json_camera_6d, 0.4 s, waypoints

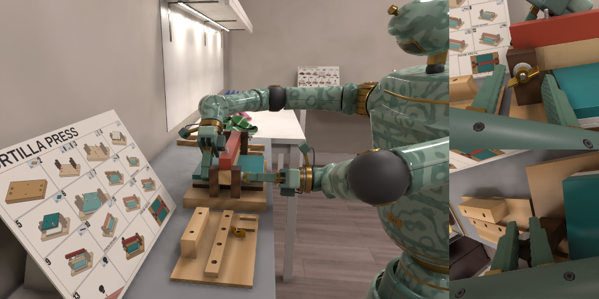R -51 69 853, -9 92 -39, 11 40 91, 14. L 70 72 840, -99 -4 13, 13 10 99, 44. Base. Camera 397, -1 -96 -29
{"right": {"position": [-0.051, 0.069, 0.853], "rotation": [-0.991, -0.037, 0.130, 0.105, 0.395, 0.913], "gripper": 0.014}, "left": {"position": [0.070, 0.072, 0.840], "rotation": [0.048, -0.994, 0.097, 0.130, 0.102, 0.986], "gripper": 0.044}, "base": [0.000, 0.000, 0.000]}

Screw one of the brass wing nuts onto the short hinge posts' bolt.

{"right": {"position": [-0.051, 0.069, 0.853], "rotation": [-0.991, -0.038, 0.131, 0.105, 0.395, 0.913], "gripper": 0.000}, "left": {"position": [0.067, 0.072, 0.840], "rotation": [-0.066, -0.681, -0.730, 0.124, -0.731, 0.671], "gripper": 0.044}, "base": [0.000, 0.000, 0.000]}
